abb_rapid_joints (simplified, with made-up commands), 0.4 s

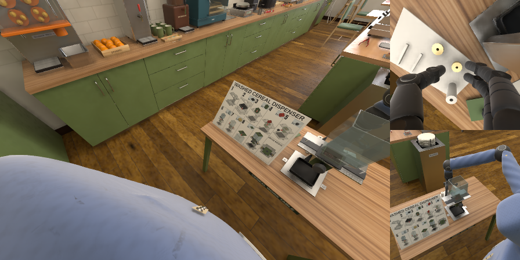R joints 101 40 -118 89 -70 8 11, 839 -328 52, 0 -1 -100, -61 79 0, 42, tips 0 -33 176, 15 31 178, -15 32 178. Torso joints 636. Base. Camera 119 38 685, 50 37 -78, 59 -81 -1
MoveAbsJ [101.4,40.4,-117.5,89.5,-70.2,8.3,11.0], v10, fine, tool0;
g_MoveTo 41.9;
Set_thumb [0.0,-33.0,176.3];
Set_index [15.2,31.2,178.1];
Set_middle [-15.2,31.5,177.8];
Set_torso [635.5];
Set_base [0.0,0.0,0.0];

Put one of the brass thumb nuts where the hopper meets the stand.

MoveAbsJ [99.8,40.5,-117.4,89.2,-68.7,7.0,10.8], v60, fine, tool0;
Set_thumb [0.0,-32.8,175.8];
Set_index [15.2,31.6,178.1];
Set_middle [-15.2,32.1,177.9];
Set_base [0.2,-0.1,0.0];
